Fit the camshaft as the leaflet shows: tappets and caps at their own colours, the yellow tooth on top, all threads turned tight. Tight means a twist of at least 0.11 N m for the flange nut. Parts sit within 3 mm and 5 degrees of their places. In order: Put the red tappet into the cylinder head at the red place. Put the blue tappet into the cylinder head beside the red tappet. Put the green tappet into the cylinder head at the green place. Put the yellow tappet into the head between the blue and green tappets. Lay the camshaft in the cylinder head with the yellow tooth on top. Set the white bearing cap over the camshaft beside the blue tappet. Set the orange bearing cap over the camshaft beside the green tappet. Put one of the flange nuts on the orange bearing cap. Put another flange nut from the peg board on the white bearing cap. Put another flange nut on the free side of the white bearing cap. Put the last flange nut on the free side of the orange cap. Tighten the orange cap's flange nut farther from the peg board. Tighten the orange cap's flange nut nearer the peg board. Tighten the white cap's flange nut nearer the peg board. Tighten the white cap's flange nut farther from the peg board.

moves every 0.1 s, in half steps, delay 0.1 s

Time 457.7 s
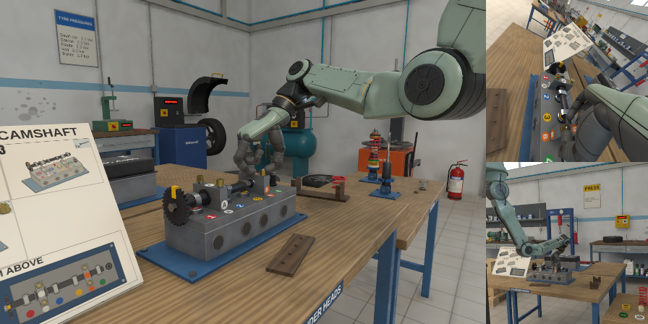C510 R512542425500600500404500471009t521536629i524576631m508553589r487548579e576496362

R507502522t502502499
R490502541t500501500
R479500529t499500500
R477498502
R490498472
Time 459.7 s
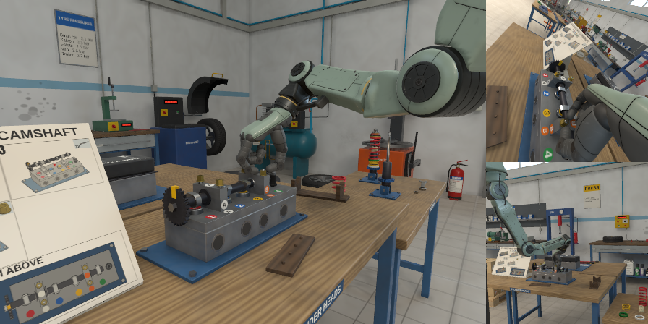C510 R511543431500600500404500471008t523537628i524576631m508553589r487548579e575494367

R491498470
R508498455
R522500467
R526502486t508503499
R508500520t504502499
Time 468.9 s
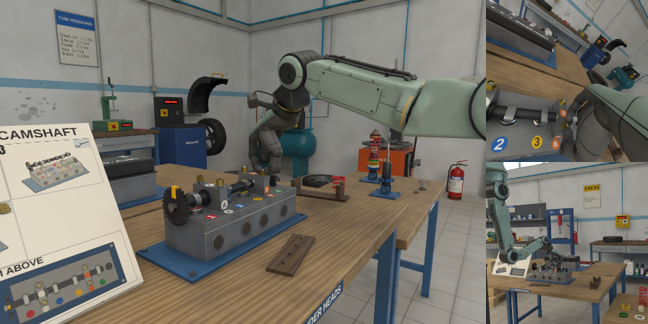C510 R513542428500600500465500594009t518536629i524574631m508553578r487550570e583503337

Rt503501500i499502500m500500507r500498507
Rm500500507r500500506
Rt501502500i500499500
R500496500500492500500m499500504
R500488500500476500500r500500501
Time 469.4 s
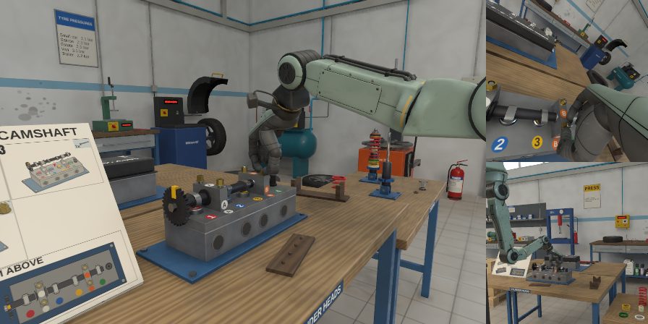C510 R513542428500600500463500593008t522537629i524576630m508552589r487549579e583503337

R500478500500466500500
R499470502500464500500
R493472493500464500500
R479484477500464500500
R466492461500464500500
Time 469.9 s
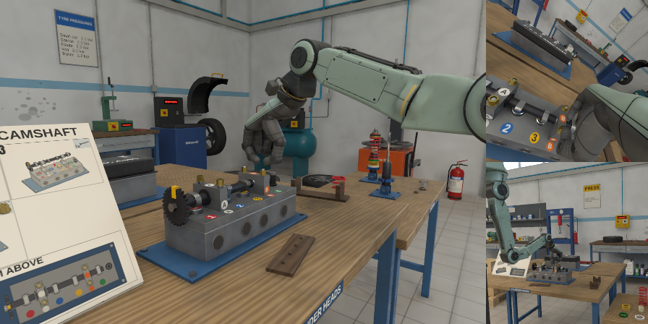C510 R511536426500600501434500575008t522537629i524576630m508552589r487548579e584503339

R456496450500466500500
R450500441498466499500
R446500436497464501500
R446500436499464502500
R449500440499464502500
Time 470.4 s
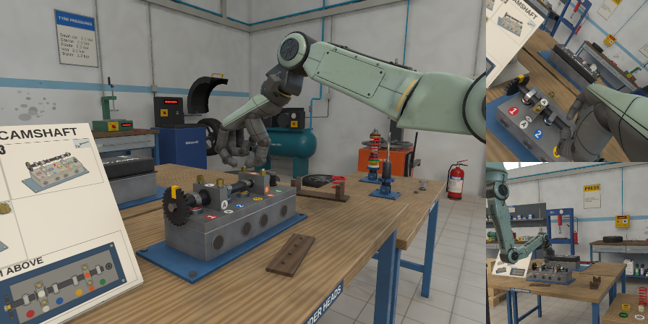C510 R497535409500600501412500548008t522537629i524576630m508552589r487548579e582503338

R454500446499464502500
R462500456499464502500
R474500471498460499500
R489500488498454499500
R497500498497452501500
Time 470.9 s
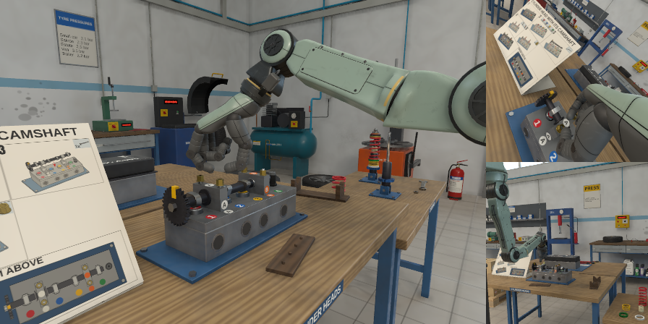C510 R488535399500600501401500511008t522537629i524576630m508552589r487548579e577502342

R499502502497450501500
R499504502499452502500
R500508500500460500500
R500516500500464500500
R500520500500464500500
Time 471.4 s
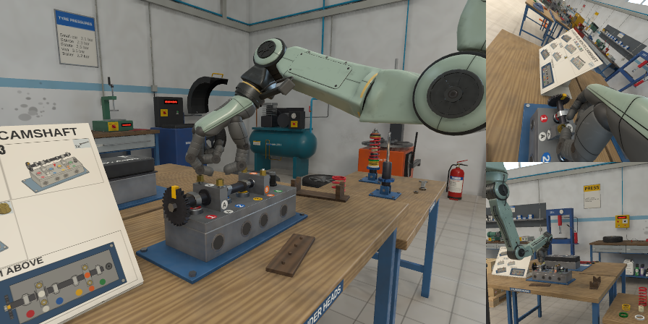C510 R488538399499600501405500469008t522537629i524576630m508552589r487548579e572499350

R500520500498464499500
R500518500498464499500
R499512502500474500500
R500504500500488500500
hold
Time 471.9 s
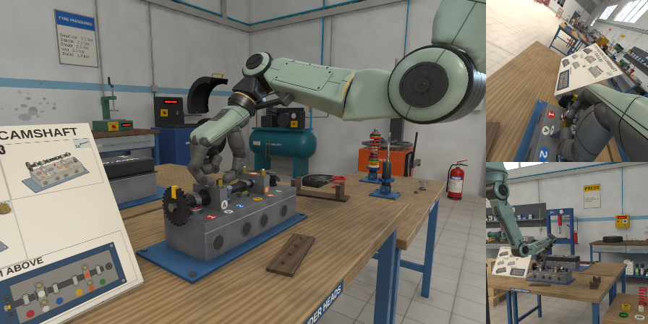C510 R488542399500600500416500445008t522537629i524576630m508552589r487548579e567496356

hold
R500500500
R503502495
R510502485
R516500487
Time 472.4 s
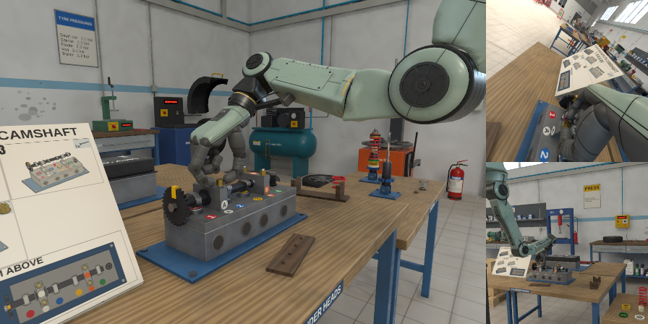C510 R489542398500600500416500445008t522537629i524576630m508552589r487548579e568497355

R520498499
R510500518
R487502537
R469500532
R460502510
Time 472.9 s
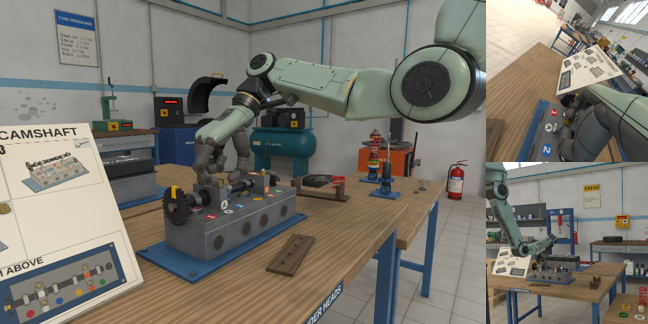C510 R488541402500600500416500445009t522537629i523577631m507552589r487548579e566495358

R475502479i500498500
R506498458i500499500
R529498467
R539498492t503503499
R523500520
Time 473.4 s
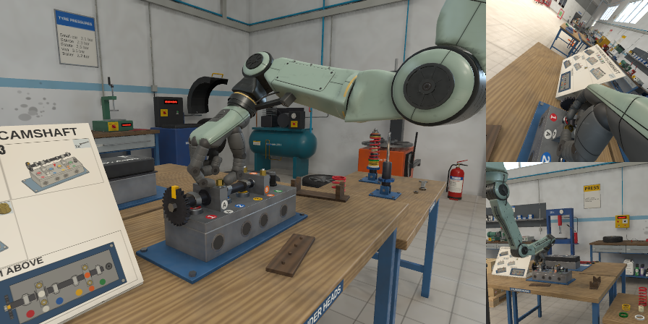C510 R491541397499600500416500445009t522536629i524576631m507552589r487548579e569497354

R494502542
R471502533
R461502508
R477500477
R507498457
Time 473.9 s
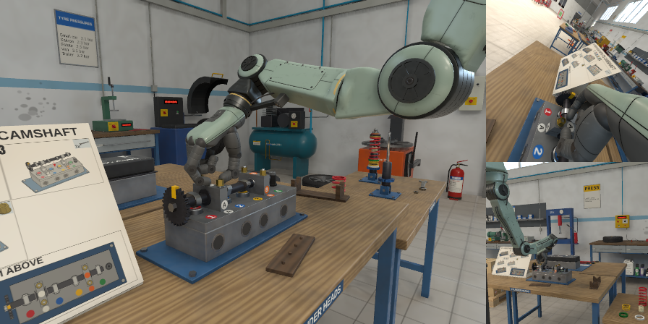C510 R485542400500600500416500445009t522537629i524576631m507552589r487548579e565495357

R529498467
R539500492
R523500523
R494502542
R470500531
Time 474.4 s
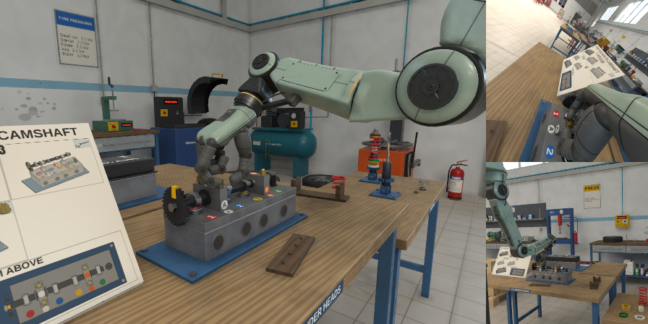C510 R490542400499600500417499445009t522537629i524578631m507552589r487548579e568496356

R461502508
R477500477
R508498459
R529498467
R539500492
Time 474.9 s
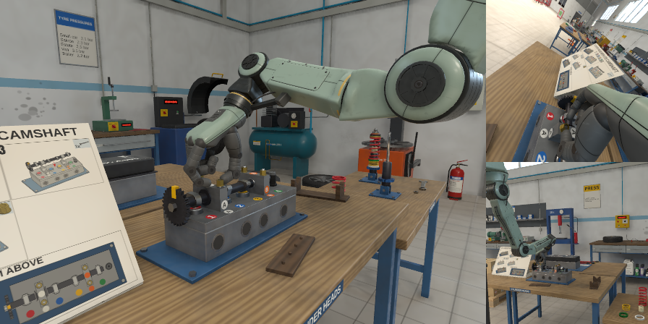C510 R488542397500600500416500445010t521535630i524576631m507552589r487548579e568497354

R522500521
R493502541
R471502533
R464502507
R478500476
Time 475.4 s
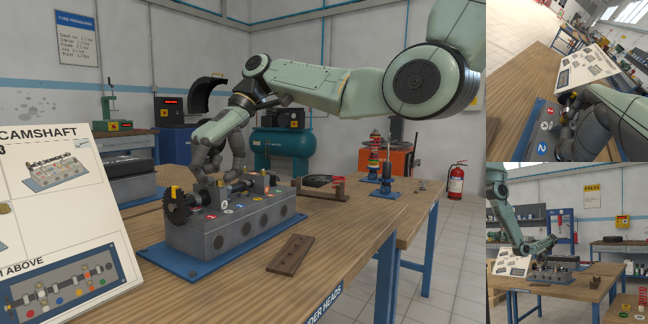C510 R486542402500600499416500445008t522537629i524576631m507552589r487548579e565494358

R506498458
R529498467
R539500492
R522502521
R494502542
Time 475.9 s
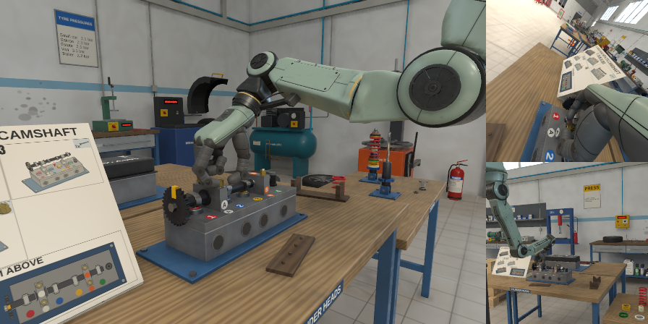C510 R491542398499600500416499445008t522537629i524576631m507552589r487548579e569497354

R471502533
R461502508
R477500477
R507498457
R529498467
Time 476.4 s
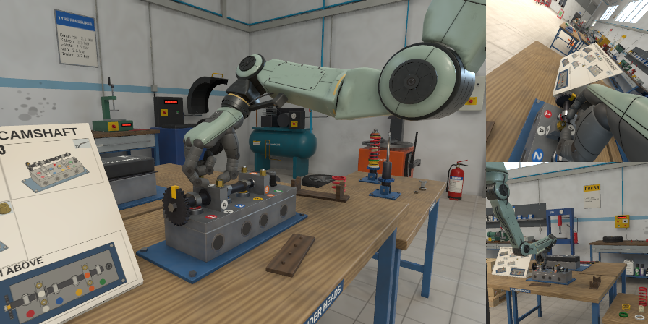C510 R486542398500600500416500445011t519534630i524576631m507552589r487548579e566496356

R539500492
R523500523
R494502542
R472500532
R462502506
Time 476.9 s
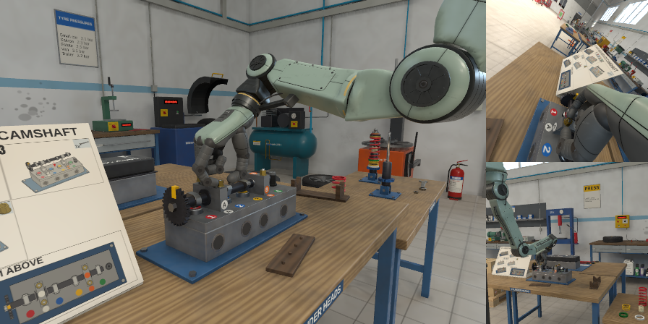C510 R488542402500600500416500445008t522537629i523577631m507552589r487548579e566495358

R477500477
R506498458
R529498467
R539500492
R522500521
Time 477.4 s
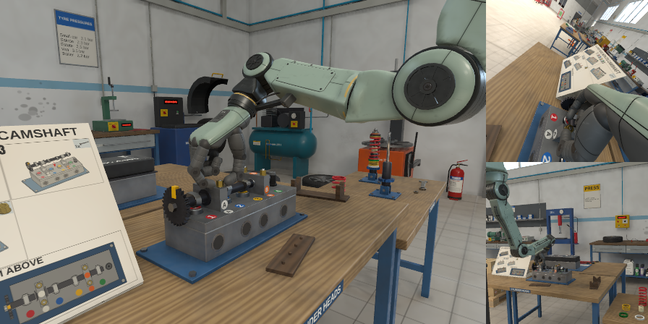C510 R491542397499600500416500445008t522537629i524576631m507552589r487548579e569497354

R494502542
R471502533
R461502508
R477500477
R507498457
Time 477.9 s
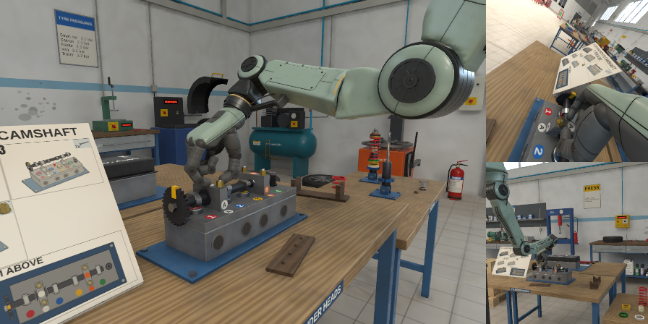C510 R485542400500600500416500445009t522536629i524576631m507552589r487548579e565495357

R529498467
R539500492
R523500523t502503498
R494502542t500501500
R469502532
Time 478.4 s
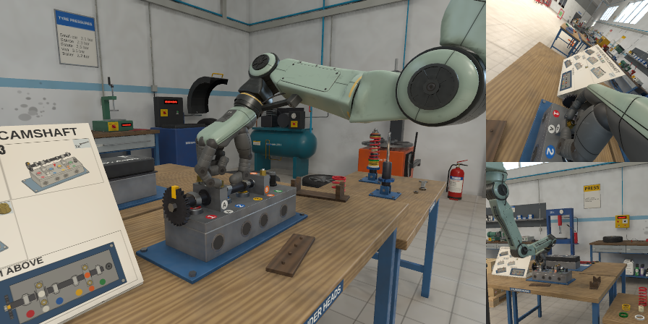C510 R490542400499600500417499445009t523538628i524578631m507552589r487548579e568496356

R461502508
R477500477
R508498459
R529498467
R539500492t504503498
